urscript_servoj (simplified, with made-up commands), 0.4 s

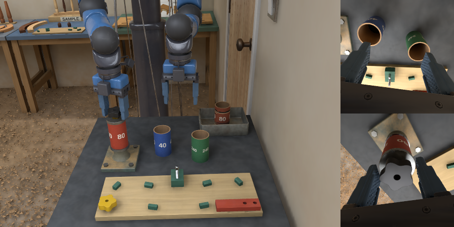R joints -19 37 56 0 -92 40, 614 -30 178, 0 0 -100, 35 94 0, 57. L joints -5 22 83 0 -105 0, 565 169 195, 0 0 -100, 10 100 0, 80. Torso joints 832. Base. Camera 1460 193 640, -87 -6 -48, -4 100 -4
right: servoj([-0.3351, 0.6388, 0.9688, -0.0011, -1.6041, 0.6939])
right: rq_move(101)
left: servoj([-0.0947, 0.3822, 1.4470, 0.0021, -1.8244, -0.0034])
left: rq_move(38)
set_torso([0.832])
set_base([0.000, 0.000, 0.0000])

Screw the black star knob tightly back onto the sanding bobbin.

right: servoj([-0.3367, 0.6454, 0.9566, -0.0057, -1.6025, -0.1684])
set_base([0.000, 0.000, 0.0003])
